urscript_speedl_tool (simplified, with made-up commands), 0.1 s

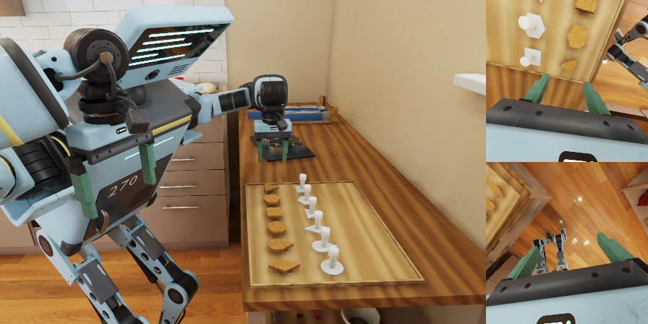R -199 253 470, 0 100 0, -50 0 -87, 110. L 84 420 989, 1 100 0, -100 1 -2, 66. Base. Camera 549, -1 40 92, 100 2 0

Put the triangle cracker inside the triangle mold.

right: speedl(in_tool([0.000, 0.000, 0.000, 0.00, 0.00, 0.00]), a=5)
right: rq_move(0)
left: speedl(in_tool([-0.002, 0.002, 0.029, 0.00, 0.00, 0.00]), a=5)
left: rq_move(101)
set_base([0.000, 0.000, 0.00])
